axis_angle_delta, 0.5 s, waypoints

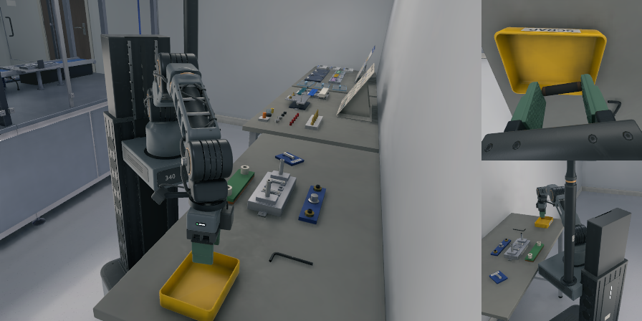R 632 -192 93, 0 0 -100, -70 72 -1, 49. Base. Camera 1076 -477 520, -71 57 -41, 60 79 6

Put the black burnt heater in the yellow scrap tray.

position: 0.9 -1.4 -0.8; rotation: -0.82 -0.54 0.18 0.4; gripper: 4.3
base: 0.0 0.0 0.0
